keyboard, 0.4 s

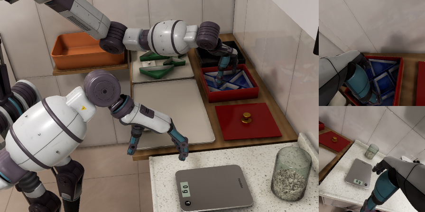R -49 661 716, 0 100 0, 99 0 -10, 119, tips 21 -14 152, 30 130 154, 6 130 155. L 245 778 1304, 1 100 -1, -65 0 -76, 68, tips 22 1 153, 22 -121 155, 8 -54 93. Base. Camera 864, -4 58 81, 100 6 0

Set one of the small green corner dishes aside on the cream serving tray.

L> a55 r1 w91 x24 thumb 0 -13 0 index 0 14 0
